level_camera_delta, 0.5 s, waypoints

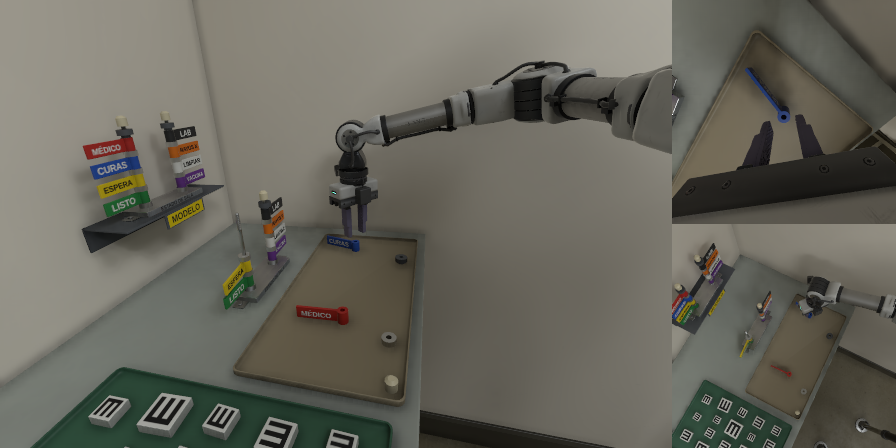R 31 320 735, 0 100 0, 82 0 58, 32. Camera 381, -2 38 92, 100 5 0

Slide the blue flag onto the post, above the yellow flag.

R500535500
